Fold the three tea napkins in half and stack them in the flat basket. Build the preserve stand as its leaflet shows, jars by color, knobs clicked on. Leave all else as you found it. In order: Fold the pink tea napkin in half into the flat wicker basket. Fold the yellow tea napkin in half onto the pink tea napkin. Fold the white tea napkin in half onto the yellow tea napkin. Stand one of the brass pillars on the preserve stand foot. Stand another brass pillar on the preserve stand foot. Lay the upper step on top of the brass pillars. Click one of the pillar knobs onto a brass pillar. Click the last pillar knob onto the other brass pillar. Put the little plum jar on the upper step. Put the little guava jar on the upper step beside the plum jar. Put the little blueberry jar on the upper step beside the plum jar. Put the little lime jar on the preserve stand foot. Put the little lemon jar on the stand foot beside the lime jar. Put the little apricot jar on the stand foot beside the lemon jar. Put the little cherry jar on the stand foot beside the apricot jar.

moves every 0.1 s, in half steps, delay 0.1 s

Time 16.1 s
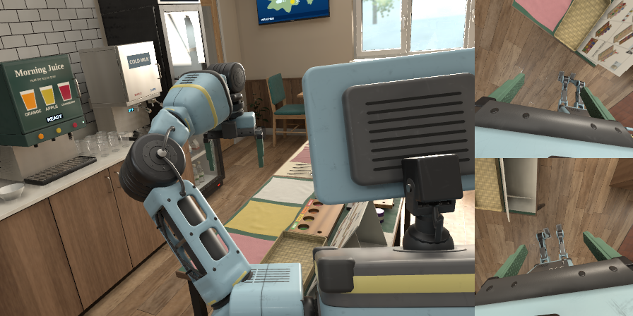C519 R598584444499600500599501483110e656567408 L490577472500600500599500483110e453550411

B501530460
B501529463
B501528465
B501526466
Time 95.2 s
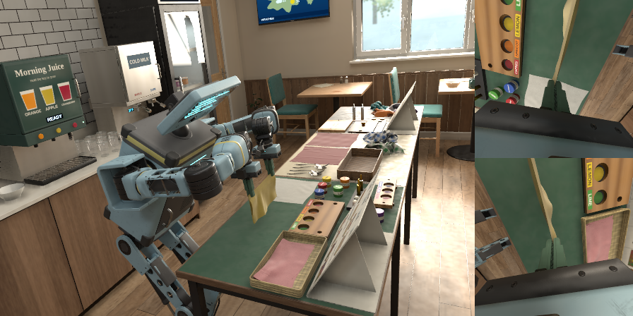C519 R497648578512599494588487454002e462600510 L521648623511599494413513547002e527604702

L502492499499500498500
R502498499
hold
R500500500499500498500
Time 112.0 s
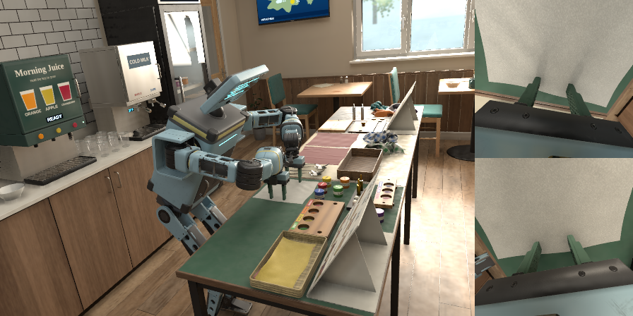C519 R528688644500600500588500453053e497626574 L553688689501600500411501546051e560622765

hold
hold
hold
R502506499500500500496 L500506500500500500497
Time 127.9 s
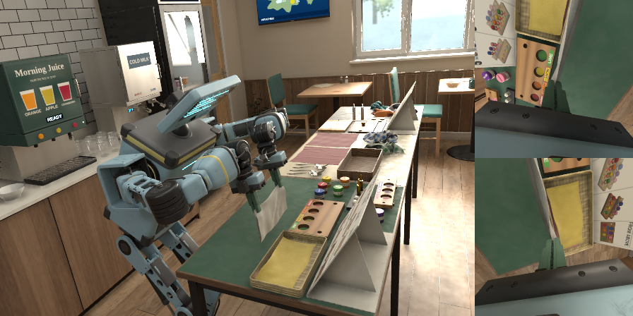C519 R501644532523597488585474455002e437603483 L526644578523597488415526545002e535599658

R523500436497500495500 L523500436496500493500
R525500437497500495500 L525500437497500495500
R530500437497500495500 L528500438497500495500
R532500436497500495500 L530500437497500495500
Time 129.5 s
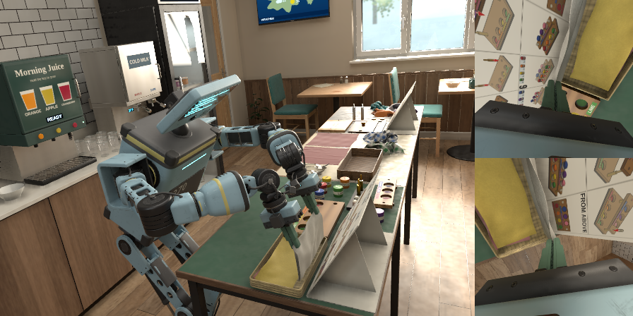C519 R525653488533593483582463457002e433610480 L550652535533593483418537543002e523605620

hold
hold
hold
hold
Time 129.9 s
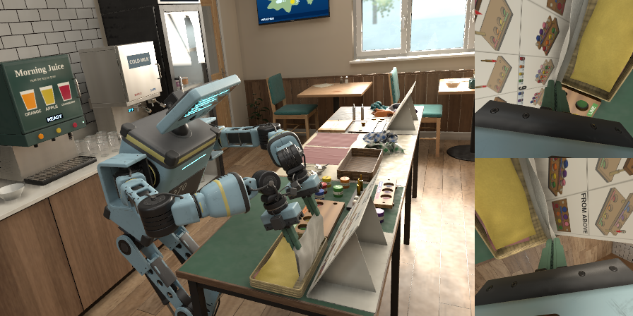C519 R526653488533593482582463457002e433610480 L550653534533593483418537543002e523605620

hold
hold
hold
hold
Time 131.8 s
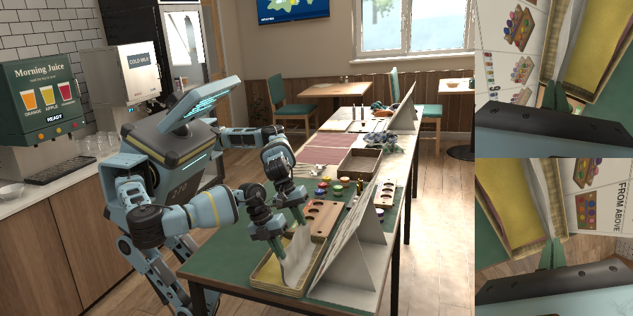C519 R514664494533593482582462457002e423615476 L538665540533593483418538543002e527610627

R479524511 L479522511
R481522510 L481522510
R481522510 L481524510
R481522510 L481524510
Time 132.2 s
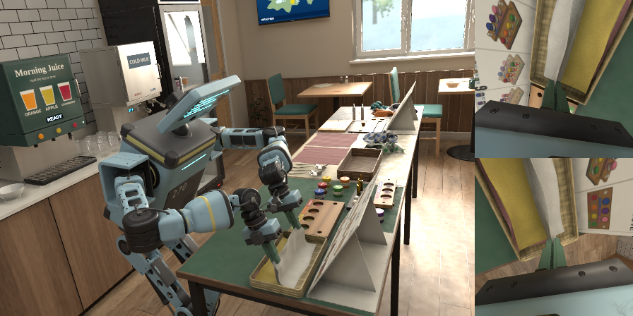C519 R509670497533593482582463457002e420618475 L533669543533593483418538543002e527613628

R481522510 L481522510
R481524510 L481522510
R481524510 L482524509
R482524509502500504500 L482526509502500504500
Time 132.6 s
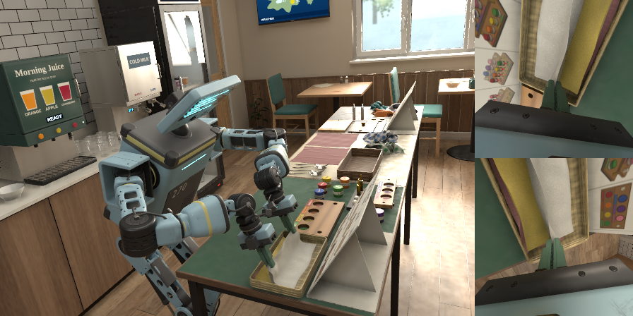C519 R505675499533593482582463457002e418620474 L529675545533593483418538543002e528615629

R482524509503500505500e495502498 L481524510503500505500
R482522509504500507500 L482522509504500507500
R484520508504500507500 L486520507504500507500
R488516507503500505500 L489516506503500505500
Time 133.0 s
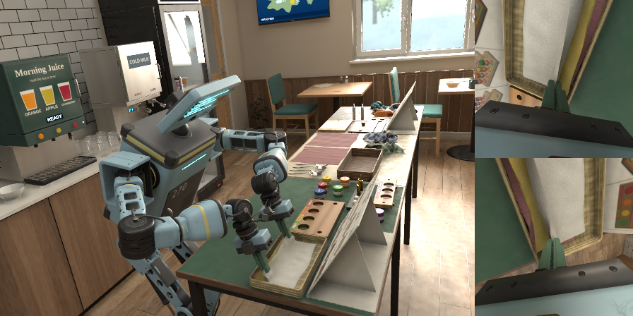C519 R501680501529594484584467456002e417621474 L525680547529594485416533544002e528618629

R493510504 L491510505
R496504502 L495506503501500502500
hold
hold
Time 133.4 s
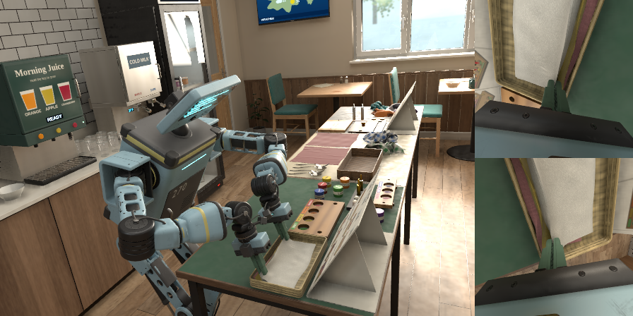C519 R500682502528595485584469456002e417622474 L524682548527595486416531544002e528619629

hold
hold
R496504502505500509500 L496502502505500509500
R493506504508500516513 L493504504508500516513
R500502500507500512500 L500502500
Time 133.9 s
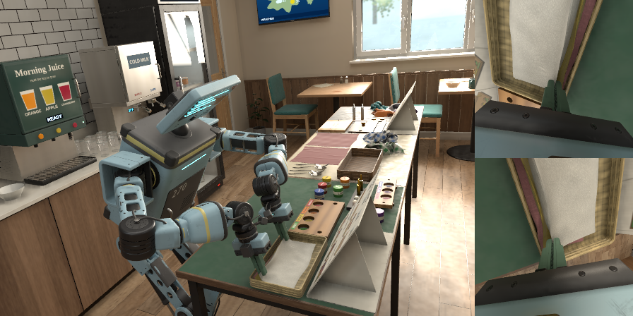C519 R499682502522597488586475455006e418622474 L523682548521597489414524545010e527620629

R507498496 L507500496502500504500
R507498496 L507498496
hold
R500498500 L500496500
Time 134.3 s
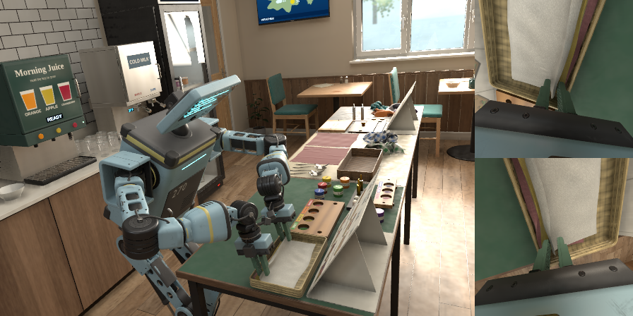C519 R500682502520597489586478455015e420621475 L524682548520598490414522545015e527620628

R500492500 L500492500e502488504
R498484501 L498486501
R498478501 L498478501
R496470502 L498468501
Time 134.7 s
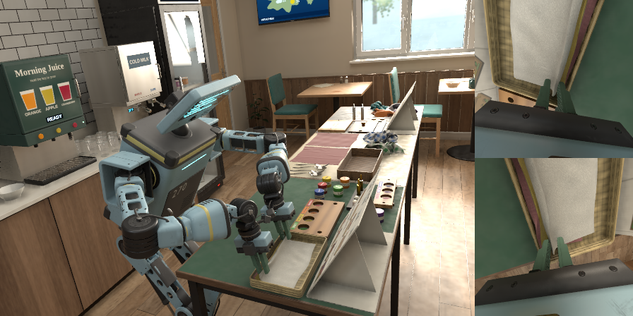C519 R500679502520597489586477455015e419620475 L524679548520597490414522545015e527618628

R496464502501500502505 L496462502500500500506
R492462506502500504500 L491460509502500504500
R489464513503500505510 L487460518504500507510
R480460517505500509500e499476498 L486454533506500511500
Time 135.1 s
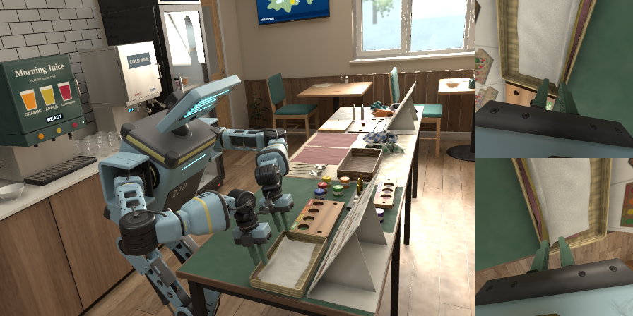C519 R498671503518598491587480454030e419617474 L522670550517598491413520546031e528614630

R470454520507500512500 L489450547507500512500
R454460515507500512500 L497460563506500511500
R443472508505500509505 L507472573505500509504e521484561
R434480503504500507500 L513480579505500509500e521484573
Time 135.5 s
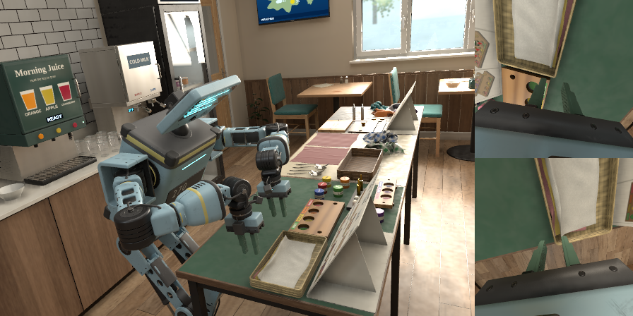C519 R489663507510599495588489454035e415613473 L521662563510599495412511546035e532610641

R430486501505500509500 L514482581505500509503
R430486501505500509500 L514482581505500509500
R430488501503500510504 L514484578505500509500
R436488500504500507500 L513484572504500507500
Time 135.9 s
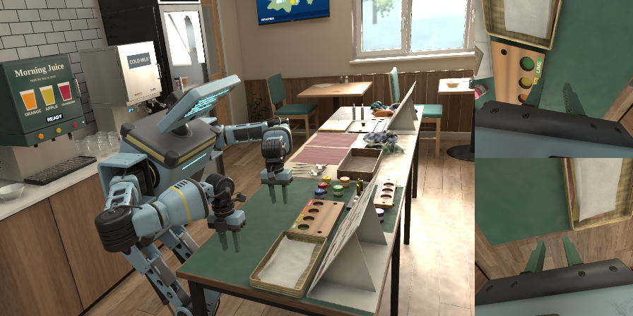C519 R473659507504600498588495454039e404612471 L524658581503600497412504547038e536608658

R445490500504500507500 L510486562505500504500
R459492499503500505500 L507488548505500504500
R472494499502500504500 L506492533502500504503
R487496500
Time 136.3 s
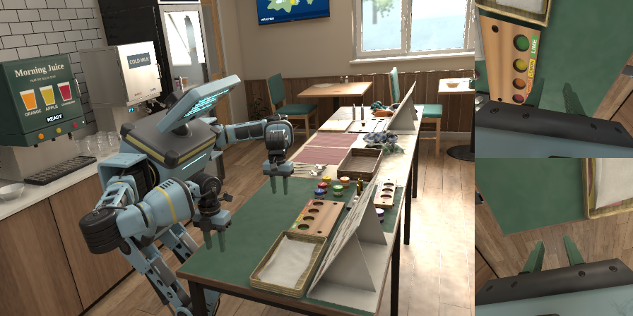C519 R463658507501600500589499453039e396611470 L526655592500600499412500547038e536608668

L502500504
R500500500
hold
hold
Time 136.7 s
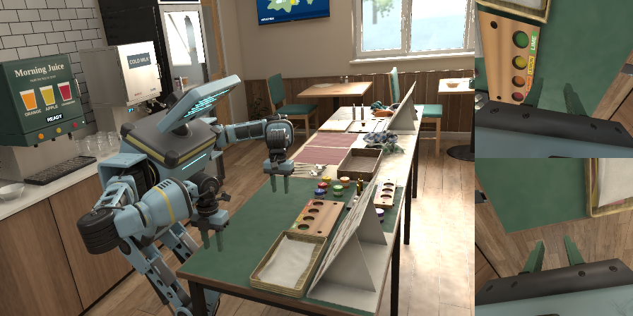C519 R463657507500600500589500453039e395611470 L526655592500600500412500547041e536608668

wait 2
R518506500500500500497 L499504480500500500495
R538510498500500500489 L498510458500500500488e501498459
R557514497e554498503 L499518435e498502436
R570516499500500500492 L498520420500500500492e495504421
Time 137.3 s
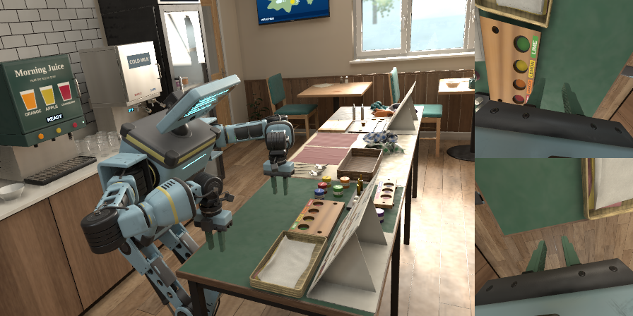C519 R468659507500600500588500453028e402612471 L526657586500600500412500547029e536608660

R574518499 L495522414500500500500
R574520499500500500492 L495522414500500500493
R574518499 L495522414
R574518499500500500495 L496520416499500498494
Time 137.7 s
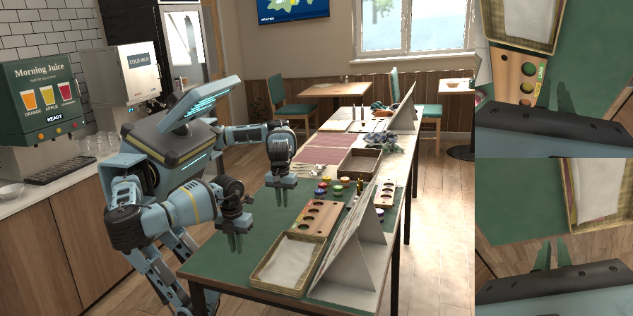C519 R485663506500600500589500453012e417613474 L525661567499600500412499547014e533611641

R574518499 L496522416
R572520498499500498495 L496522416499500498494
R560528498 L496528425e464508428
R545540499e533512516 L498538436
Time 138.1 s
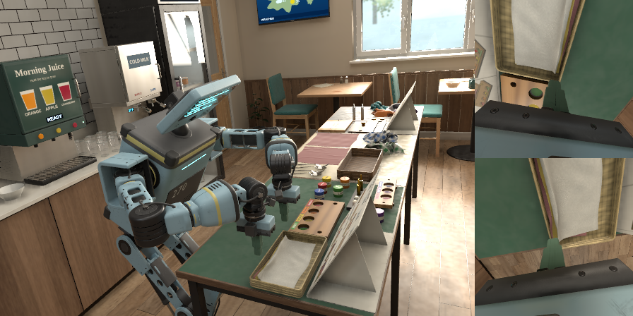C519 R501667506500600500588501453000e430616479 L524666549500600501412500547000e525613623

R525548500e519514510 L500548462
R512548501 L501556484
R504542500 L503546496
R500532500 L502536499
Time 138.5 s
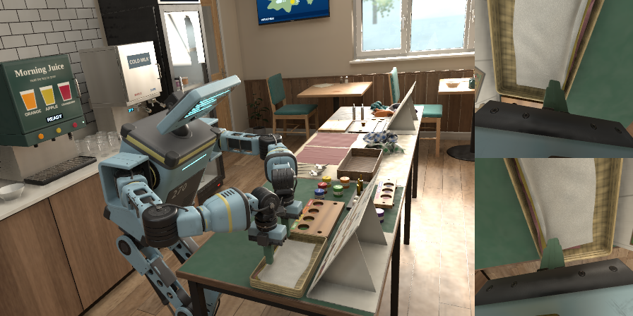C519 R506677506500600500588500453000e433619481 L525677542500600500412500547000e521619618

R497520499 L498524501
R495516503 L495516503
R491510505 L491508505
R488506507 L489506506
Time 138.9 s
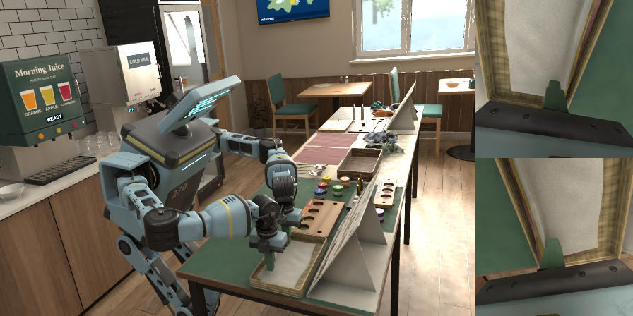C519 R505682506500600500588500453000e432621480 L524682542500600500412500547000e522621618

R488504507 L488504507
R488504507 L488504507
R489504506 L488506507
R489506506 L489508506
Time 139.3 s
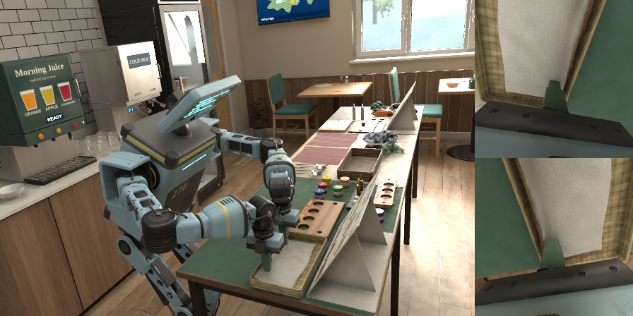C519 R503683508500600500588500453000e431622479 L521683543500600500412500547000e522622620

R493508504 L493506504
R494508501 L496506502
L498504501
hold
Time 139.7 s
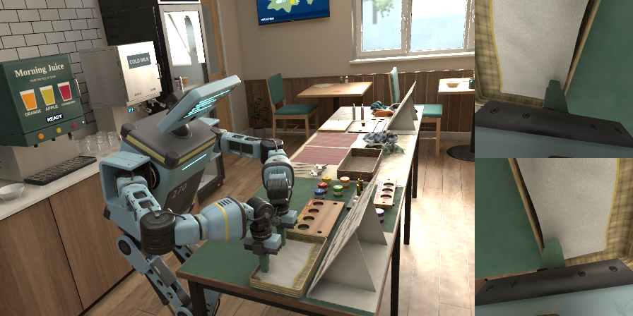C519 R501684508500600500588500453000e430622479 L520684544500600500412500547000e523622620

hold
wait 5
R500482500 L500480500
R500464500 L501456502
R497446499 L502438508e509462513
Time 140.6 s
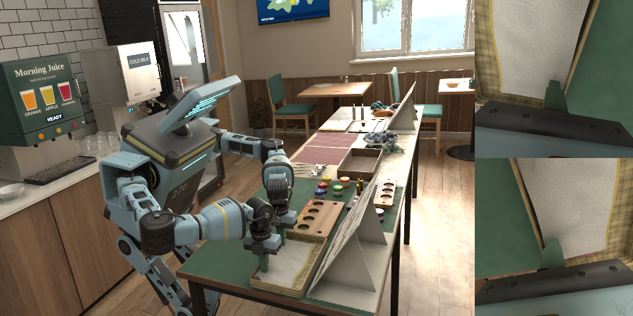C519 R501682508500600500588500453000e430621479 L520681544500600500412500547000e523620621

R491440500500500500510 L503434519500500500510e514458518
R477444499500500500508 L506442542501500502509e524466541
R456458498501500502510 L508462566501500502514
R443466499e454480481 L512468578
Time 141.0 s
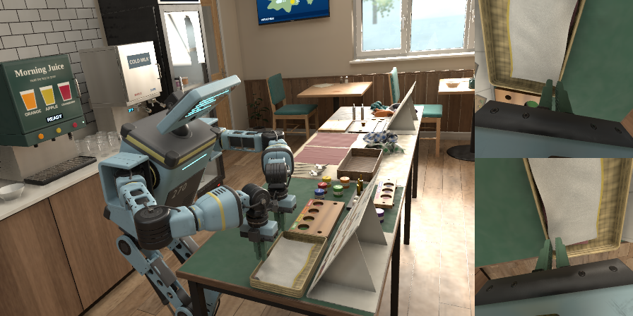C519 R497670508500600500588500453006e425616476 L521668551500600500412500547008e528613629

R434474499500500500511e444482480 L512474582500500500516
R430478496 L511474585
R430478496501500502509 L511476585501500502524
R430474496 L513474584
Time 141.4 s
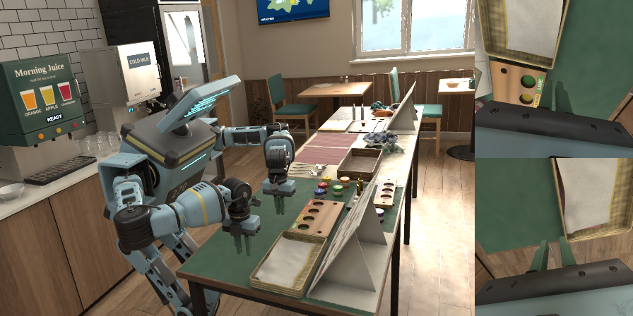C519 R482664508500600500588500453030e412613472 L523662569500600499412501547008e534610648

R430478496500500500506 L512476582501500502524
R437480497 L510476574e506484571
R446482497 L509480563
R461488498 L506484549
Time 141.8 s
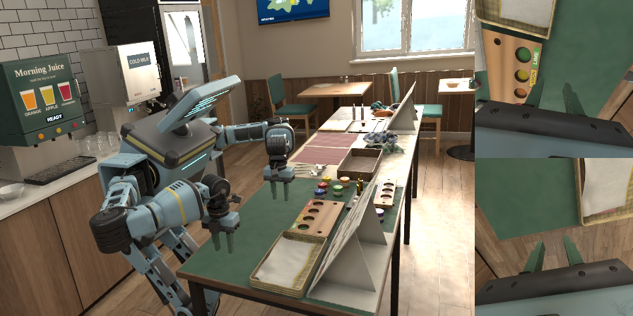C519 R468659507501600500588499453038e399611470 L526657586500600499412500547037e536608664

R472492499 L504490534
R486494499 L504496516
R497498499499500503503 L502500504502500499503
hold
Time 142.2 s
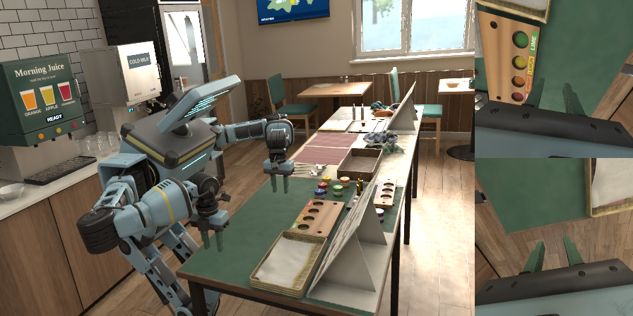C519 R463657507500600500588500453038e396611470 L526655592500600500412500547038e536607668

R500502500500500500500
hold
R500500500
hold
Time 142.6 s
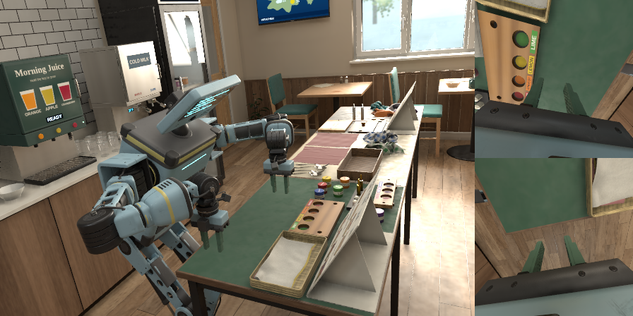C519 R463658507500600500588500453041e395611470 L526655592500600500412500547040e536607668

L500500500
hold
hold
B502504497
B505509491
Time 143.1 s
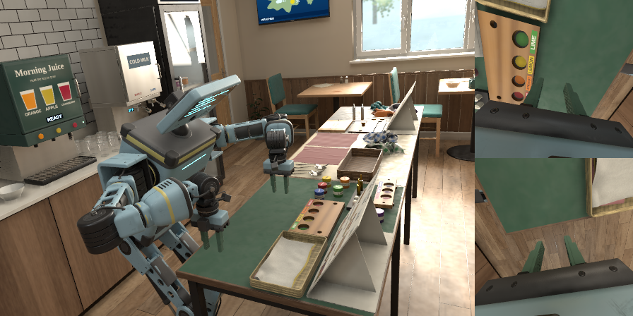C519 R463658507500600500588500453041e396611471 L526655592500600500412500547040e536607668

B509516484
B513522479
B516526475
B518529471
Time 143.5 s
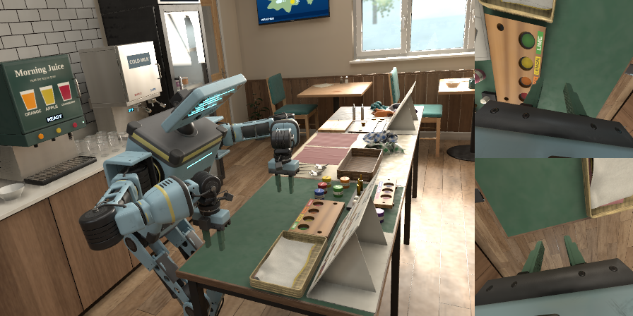C519 R465658509500600500585500448041e396611477 L534655590500600500415500552040e548607665

B519532468
B520534467
B520534467
B520532468
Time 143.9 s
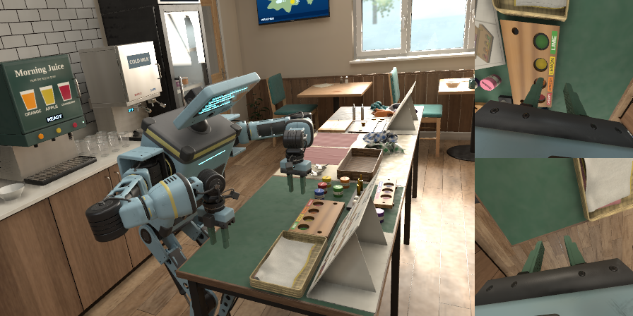C519 R469658513500600500580500440041e396611487 L545655586500600500420500561040e567607660

B518529471
B515525475
B512520479
B509515485
